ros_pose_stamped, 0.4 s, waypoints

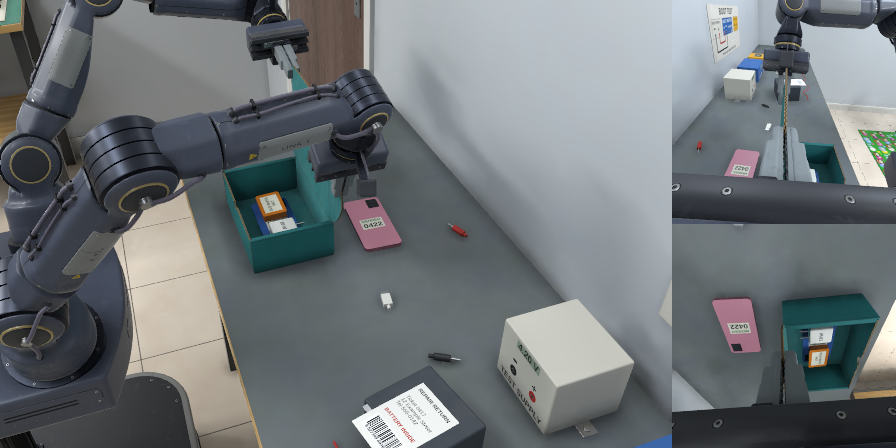R 556 -161 177, 0 43 -90, -100 0 0, 2. L 555 96 272, 0 -97 -22, -100 0 0, 2. Base. Camera 268 -1021 810, 24 75 -61, 94 -33 -2
right_pose: {position: {x: 0.5558, y: -0.1607, z: 0.1771}, orientation: {x: -0.688, y: 0.691, z: 0.157, w: 0.155}}
right_gripper: {position: 0.0022}
left_pose: {position: {x: 0.5555, y: 0.0961, z: 0.2717}, orientation: {x: 0.553, y: -0.553, z: 0.442, w: 0.439}}
left_gripper: {position: 0.0018}
base: {forward: 0.0000, left: 0.0000, turn_left: 0.000}

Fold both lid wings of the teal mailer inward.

right_pose: {position: {x: 0.5563, y: -0.1604, z: 0.1768}, orientation: {x: -0.688, y: 0.692, z: 0.156, w: 0.156}}
right_gripper: {position: 0.0000}
left_pose: {position: {x: 0.5435, y: 0.0957, z: 0.2689}, orientation: {x: 0.496, y: -0.601, z: 0.505, w: 0.371}}
left_gripper: {position: 0.0000}
base: {forward: -0.0002, left: 0.0002, turn_left: 0.000}
